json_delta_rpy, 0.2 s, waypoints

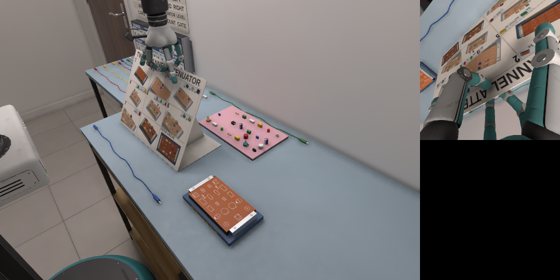R 612 112 1042, -1 0 -100, 100 0 -1, 6, tips 0 -10 132, 106 -34 135, 7 9 133, -7 9 133, -106 -34 135. Base. Camera 202 -672 1403, 46 64 -61, 78 -63 -7

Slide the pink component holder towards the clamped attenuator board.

{"arm": {"position": {"x": -0.3, "y": 11.5, "z": 0.9}, "rotation": {"roll": 0.1, "pitch": -0.2, "yaw": 0.0}, "grip": 0.00, "thumb": {"thumb_x": 0.0, "thumb_y": 4.0, "thumb_z": -2.6}, "index": {"index_x": -6.0, "index_y": 2.0, "index_z": 4.0}, "middle": {"middle_x": -3.1, "middle_y": -3.0, "middle_z": -2.9}, "ring": {"ring_x": 2.8, "ring_y": -4.2, "ring_z": -2.9}, "little": {"little_x": 6.0, "little_y": 2.0, "little_z": 4.0}}}
